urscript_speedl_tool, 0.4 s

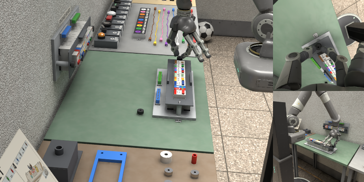R 222 735 1828, 0 100 0, 79 0 -61, 13, tips 0 -20 176, 30 124 157, 0 17 178, -30 125 157. Camera 837, 2 45 89, 100 -4 0

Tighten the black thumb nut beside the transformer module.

speedl(in_tool([0.001, 0.002, -0.003, 0.00, 0.01, -1.92]), a=5)
rq_move(230)
set_thumb([0.000, 0.000, 0.000])
set_index([0.000, 0.000, 0.000])
set_middle([0.000, 0.000, 0.000])
set_ring([0.000, 0.000, 0.000])
